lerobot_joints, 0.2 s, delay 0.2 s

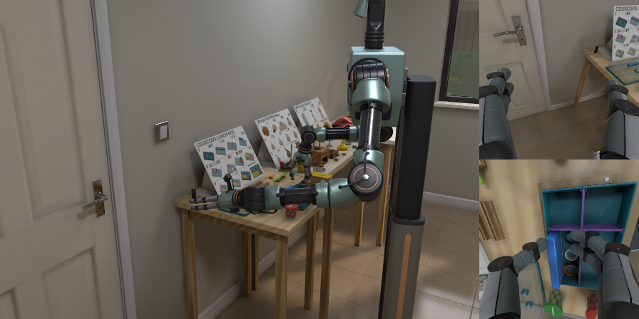R joints -25 21 115 11 -79 -149, 331 -341 937, 19 -12 -97, -91 34 -22, 32, tips 0 -25 145, 12 24 146, -12 24 147. L joints -6 36 88 105 -39 9, 559 313 1082, 75 -58 -32, -62 -78 -4, 126, tips 0 75 145, 12 -74 147, -12 -74 147. Torso joints 934. Base. Camera 161 1643 1661, 21 -93 -30, -98 -22 -1
{"right_j1.pos": -24.7, "right_j2.pos": 21.1, "right_j3.pos": 115.2, "right_j4.pos": 10.7, "right_j5.pos": -79.3, "right_j6.pos": -149.4, "right_grip.pos": 25, "right_thumb_x.pos": 0.0, "right_thumb_y.pos": -25.0, "right_thumb_z.pos": 145.0, "right_index_x.pos": 11.5, "right_index_y.pos": 23.7, "right_index_z.pos": 146.4, "right_middle_x.pos": -11.5, "right_middle_y.pos": 23.6, "right_middle_z.pos": 146.8, "left_j1.pos": -6.0, "left_j2.pos": 35.8, "left_j3.pos": 88.5, "left_j4.pos": 105.3, "left_j5.pos": -39.1, "left_j6.pos": 9.3, "left_grip.pos": 100, "left_thumb_x.pos": 0.0, "left_thumb_y.pos": 75.1, "left_thumb_z.pos": 145.4, "left_index_x.pos": 11.5, "left_index_y.pos": -74.1, "left_index_z.pos": 146.5, "left_middle_x.pos": -11.5, "left_middle_y.pos": -74.1, "left_middle_z.pos": 146.5, "t1.pos": 934.1, "forward.pos": 0.0, "left.pos": 0.0, "turn_left.pos": 0.0}

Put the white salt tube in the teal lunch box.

{"right_j1.pos": -38.6, "right_j2.pos": 40.0, "right_j3.pos": 118.8, "right_j4.pos": 16.1, "right_j5.pos": -74.1, "right_j6.pos": -135.7, "right_grip.pos": 25, "right_thumb_x.pos": 0.0, "right_thumb_y.pos": -25.0, "right_thumb_z.pos": 145.0, "right_index_x.pos": 11.5, "right_index_y.pos": 23.9, "right_index_z.pos": 146.4, "right_middle_x.pos": -11.5, "right_middle_y.pos": 23.8, "right_middle_z.pos": 146.8, "left_j1.pos": -5.7, "left_j2.pos": 35.6, "left_j3.pos": 88.2, "left_j4.pos": 105.0, "left_j5.pos": -39.2, "left_j6.pos": 9.4, "left_grip.pos": 100, "left_thumb_x.pos": 0.0, "left_thumb_y.pos": 75.2, "left_thumb_z.pos": 145.4, "left_index_x.pos": 11.5, "left_index_y.pos": -74.1, "left_index_z.pos": 146.5, "left_middle_x.pos": -11.5, "left_middle_y.pos": -74.1, "left_middle_z.pos": 146.5, "t1.pos": 934.1, "forward.pos": -0.1, "left.pos": 0.1, "turn_left.pos": 0.0}
